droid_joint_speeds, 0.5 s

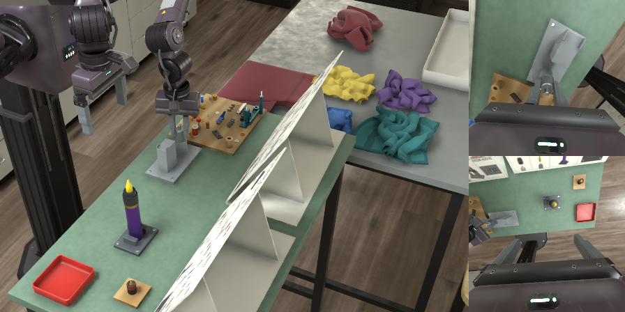R joints 164 36 -146 100 -85 51 128, 442 -290 327, 0 0 -100, 0 -100 0, 110. L joints 116 10 -117 101 -64 21 111, 437 2 81, 0 0 -100, -94 -35 0, 23. Torso joints 749. Base. Camera 1134 -1083 1047, -34 69 -63, 90 44 0

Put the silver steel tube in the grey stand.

[0.00, 0.00, 0.00, 0.00, 0.00, 0.00, 0.00, 0.00, 0.00, 0.00, 0.00, 0.01, 0.00, -0.02, 0.01, 0.65, 0.000, 0.000, 0.000, 0.000]
